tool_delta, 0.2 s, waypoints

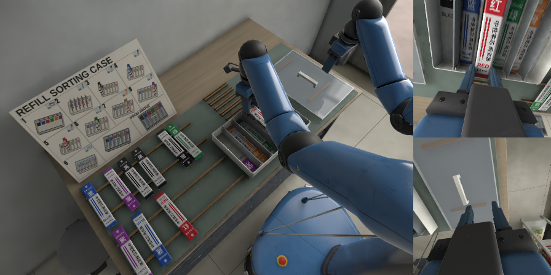R 419 722 690, -7 99 8, 76 0 65, 44. L 119 750 537, 7 99 -8, -75 0 -66, 33. Base. Camera 830, -4 87 48, 100 5 0

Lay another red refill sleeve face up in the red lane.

R500500500500500500500 L507501505500487500467 B500500500
